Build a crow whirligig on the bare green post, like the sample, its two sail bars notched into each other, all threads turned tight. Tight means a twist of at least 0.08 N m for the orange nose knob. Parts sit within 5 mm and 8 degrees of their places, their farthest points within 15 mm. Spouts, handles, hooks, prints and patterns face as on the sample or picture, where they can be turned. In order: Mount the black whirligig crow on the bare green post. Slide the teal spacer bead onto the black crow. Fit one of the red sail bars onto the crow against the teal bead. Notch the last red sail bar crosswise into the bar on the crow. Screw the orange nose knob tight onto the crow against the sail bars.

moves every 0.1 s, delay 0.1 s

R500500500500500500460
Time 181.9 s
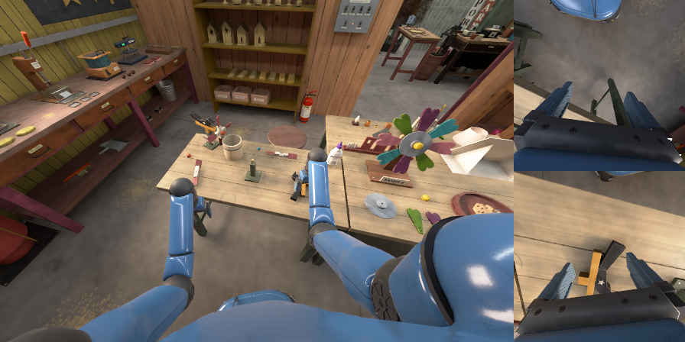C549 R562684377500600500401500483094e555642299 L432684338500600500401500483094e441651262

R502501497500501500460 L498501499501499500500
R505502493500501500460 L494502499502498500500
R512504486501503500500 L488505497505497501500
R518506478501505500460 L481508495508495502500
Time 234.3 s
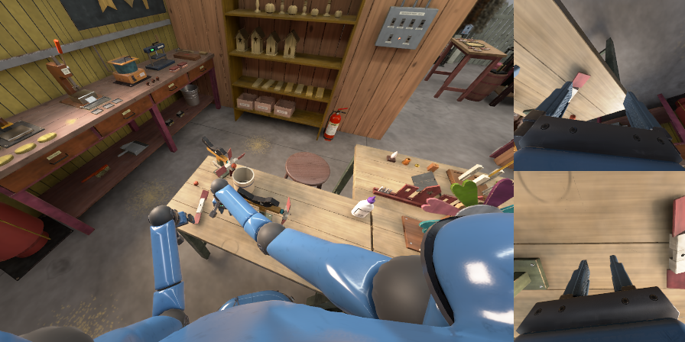C549 R459707355500600500402500520039e511634296 L411694333491596528407502463094e441655242

B510506508
B518511513
B524515517
B528518521
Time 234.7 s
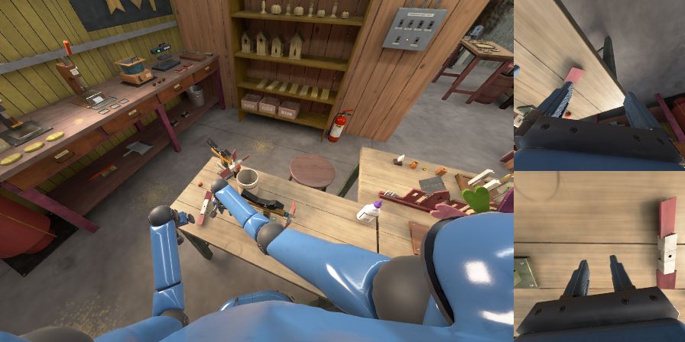C549 R459707356499600500402499520039e511634296 L410693334490595528407501463094e441655243

B529520523
B529519522
B527518521
B523515518
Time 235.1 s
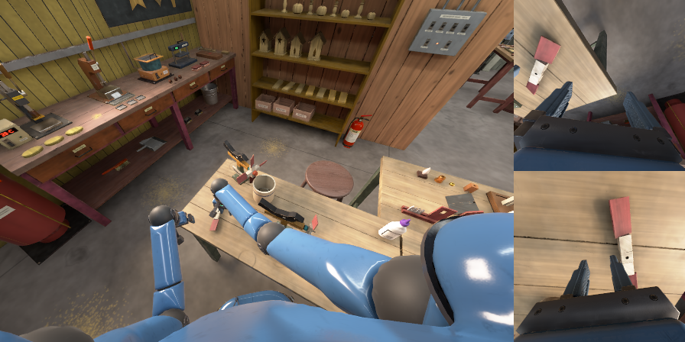C549 R460708355500600500402500520039e514634294 L411694332491596528407502463094e443655240

B518512514
B512507509
B505503505
hold
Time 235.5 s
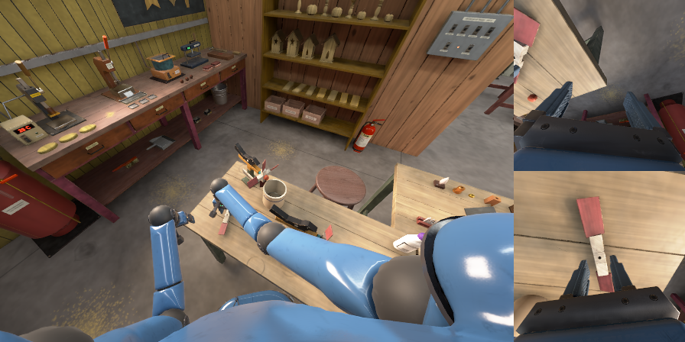C549 R460708355500600500402500520039e513634295 L411694333491596528407502463094e442655241

hold
hold
hold
hold
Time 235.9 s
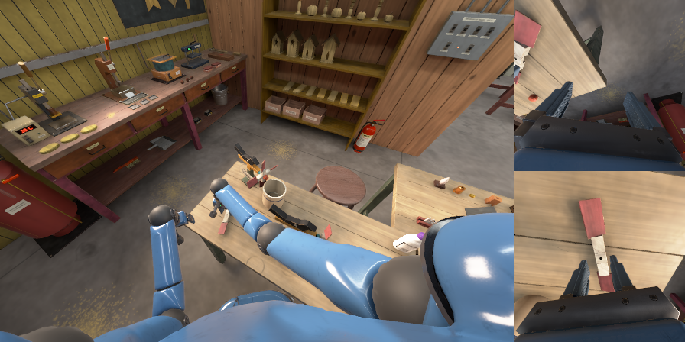C549 R459707355500600500402500520039e511634297 L411694333490595528407502463094e440655243

hold
hold
hold
hold
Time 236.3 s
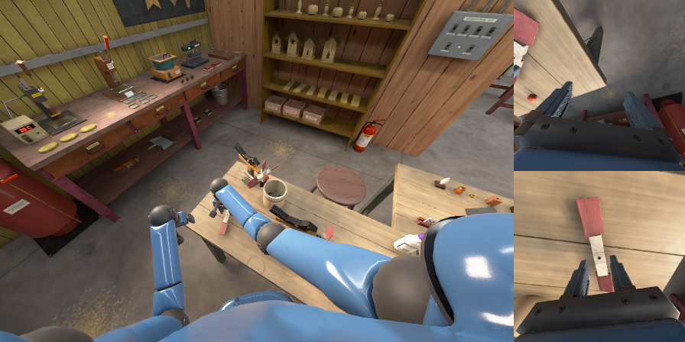C549 R460708355500600500402500520039e512634295 L411694333491596528407502463094e442655242

R500504499
R500511499
R499515500
R499515501
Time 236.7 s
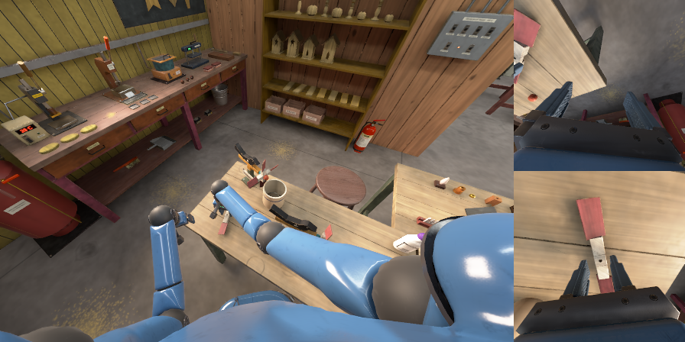C549 R459711355500600500402500520039e511633297 L411694333491595528407502463094e441655242

R499512500
R500508499
hold
hold
